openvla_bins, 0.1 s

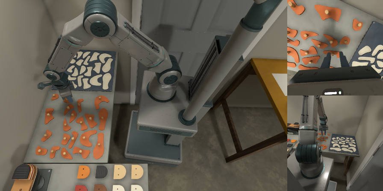R -403 11 911, -7 54 84, -43 -77 46, 28. Base. Camera 1687, 8 -54 -84

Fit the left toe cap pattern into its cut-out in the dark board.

123 136 130 128 125 125 65 128 128 128
